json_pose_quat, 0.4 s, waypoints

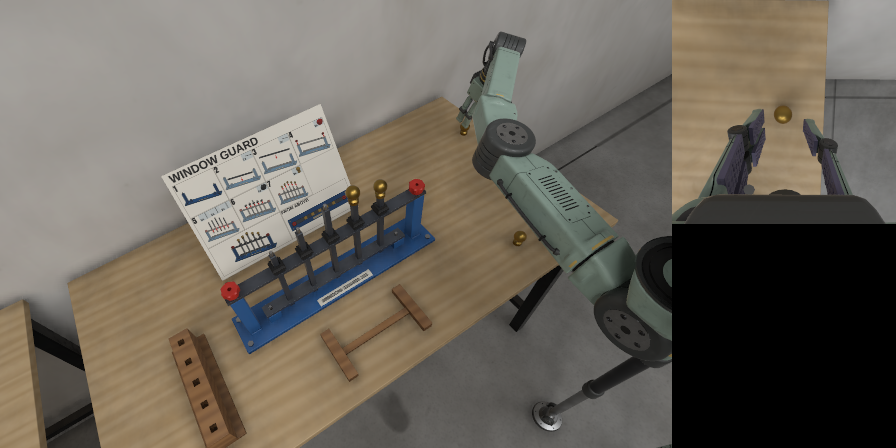R 747 -519 79, 24 -9 -97, -33 -94 0, 50. Base. Camera 398 461 874, 43 -42 -80, -78 -62 -9
{"arm": {"position": [0.747, -0.519, 0.079], "rotation": [0.022, 0.977, -0.168, 0.127], "gripper": 0.050}, "base": [0.000, 0.000, 0.000]}

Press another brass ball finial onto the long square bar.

{"arm": {"position": [0.751, -0.519, 0.071], "rotation": [0.021, 0.977, -0.168, 0.130]}}
